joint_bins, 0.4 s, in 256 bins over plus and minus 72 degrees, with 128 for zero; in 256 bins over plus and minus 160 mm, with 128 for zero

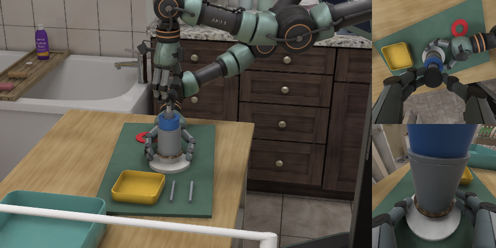R joints 38 -8 36 64 -60 -11, 655 46 34, 31 86 -41, 95 -29 10, 84, tips 0 -51 146, 12 49 147, -12 50 147. L joints 64 -19 42 -9 -107 58, 655 47 203, 0 0 -100, -73 -68 0, 26, tips 0 21 144, 12 -21 146, -12 -23 146. Torso joints 746. Base. Camera 1071 1344 757, -30 -85 -42, -94 34 0

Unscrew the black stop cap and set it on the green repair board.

128 128 128 128 128 128 140 128 128 128 128 128 128 128 128 128 129 128 126 128 129 217 24 128 128 128 128 128 128 128 128 128 128 128 128 128
